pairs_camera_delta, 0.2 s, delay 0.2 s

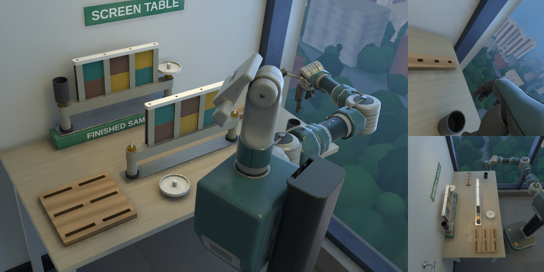R 374 -128 1781, -7 79 60, 22 -58 79, 67, tips 15 6 124, 24 88 125, 6 88 125, -10 40 66, -22 39 60. Base. Camera 1073, 7 -81 -58

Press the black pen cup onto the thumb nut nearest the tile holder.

position x=-3 y=+41 z=+29 rotation rx=-0.3 ry=+3.6 rz=+2.3 thumb thumb_x=+0 thumb_y=-1 thumb_z=+0 middle middle_x=+0 middle_y=+0 middle_z=+0 ring ring_x=+0 ring_y=+0 ring_z=+0 little little_x=+0 little_y=+0 little_z=+0 | base forward=+0 left=+0 turn_left=+0.0
